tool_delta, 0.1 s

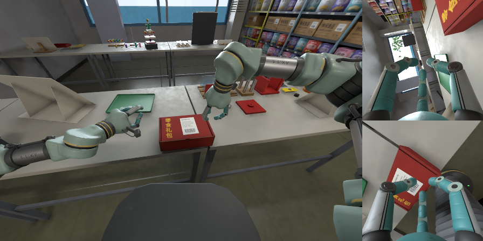R 128 338 399, -4 98 21, 17 21 -96, 30, tips 0 -23 146, 20 12 147, -20 11 147. L -187 328 417, 37 23 90, 24 91 -33, 21, tips 0 19 146, 16 -9 146, -16 -9 146. Base. Head 0 42. Camera 510, 0 68 73, 100 0 0

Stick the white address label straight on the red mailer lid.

R558518485500500500501t500500499i501500500m499500500 L500500500500500500501t500499500i500500500m500500500
